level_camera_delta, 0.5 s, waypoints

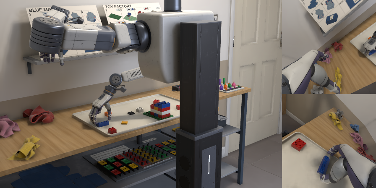R -222 621 1736, 0 100 0, -81 0 -58, 74, tips 15 3 124, 24 92 126, 7 92 125, -10 40 66, -21 40 59. L -375 261 1497, 0 100 0, 59 0 -81, 96, tips 15 12 123, 21 -106 124, 4 -106 125, -13 -107 122, -28 -104 102. Base. Camera 658, -1 27 96, 100 3 0

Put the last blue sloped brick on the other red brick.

R500515500500500500473t500510500i500491500m500490500r500500500l500500500 L500500500 B500500500
